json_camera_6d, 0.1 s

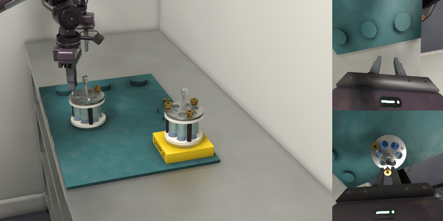R -275 -77 1548, -1 90 44, -3 44 -90, 20. L -302 -220 1841, 0 90 44, -100 1 -3, 35. Base. Camera 748, 0 -90 -44
{"right": {"position": [-0.275, -0.077, 1.548], "rotation": [1.000, 0.017, -0.022, -0.027, 0.438, -0.898], "gripper": 0.020}, "left": {"position": [-0.302, -0.220, 1.841], "rotation": [0.030, 0.439, -0.898, -1.000, 0.011, -0.028], "gripper": 0.035}, "base": [0.000, 0.000, 0.000]}

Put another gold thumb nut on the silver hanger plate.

{"right": {"position": [-0.275, -0.073, 1.549], "rotation": [1.000, 0.017, -0.023, -0.028, 0.438, -0.898], "gripper": 0.000}, "left": {"position": [-0.302, -0.220, 1.840], "rotation": [0.030, 0.439, -0.898, -1.000, 0.011, -0.028], "gripper": 0.035}, "base": [0.000, 0.000, 0.000]}
